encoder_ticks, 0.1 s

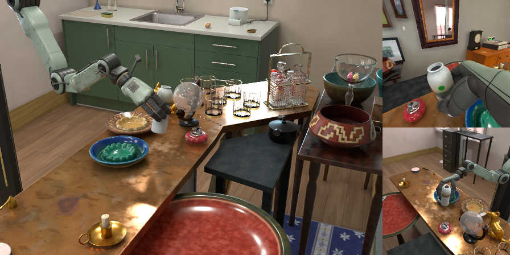R joints 64 33 88 11 -66 37, 489 -646 163, 62 -6 -78, 2 -100 10, 49, tips 20 23 149, 28 90 150, 5 93 149, -16 87 145. Torso joints 683. Camera 4 -2088 806, 35 83 -43, 92 -38 1
2776,2424,3045,2171,1297,2471,49,20,23,149,28,90,150,5,93,149,-16,87,145,683

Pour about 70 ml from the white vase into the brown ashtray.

2771,2386,3165,2123,1192,2406,34,23,59,138,27,66,144,5,83,147,-16,81,144,683
